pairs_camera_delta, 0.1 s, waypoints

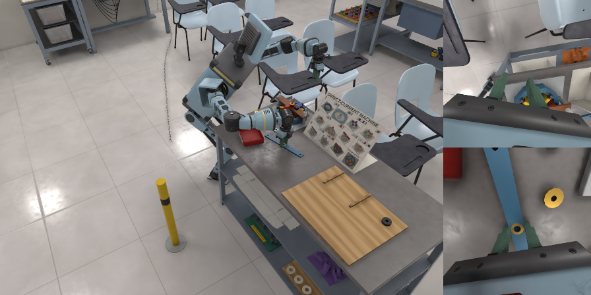R 377 -20 2051, 4 74 67, 73 -49 49, 30. L 632 -468 2266, 5 74 67, 13 66 -74, 40. Base. Camera 1395, -4 -74 -67

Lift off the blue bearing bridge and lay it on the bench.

R: position x=+0 y=-1 z=+0 rotation rx=+0.0 ry=+0.1 rz=+0.0 grip=+13 | L: position x=+0 y=+0 z=+0 rotation rx=+0.2 ry=-0.2 rz=+0.1 | base forward=+0 left=+0 turn_left=+0.0
